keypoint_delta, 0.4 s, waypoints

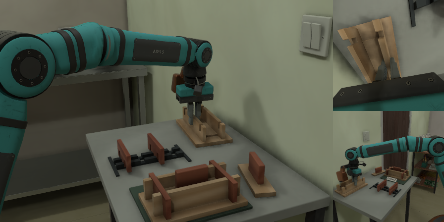R 80 424 1064, -1 100 5, -96 0 -26, 10. Camera 473, -1 34 94, 100 3 0

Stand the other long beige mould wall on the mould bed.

R499501501522499505479499494
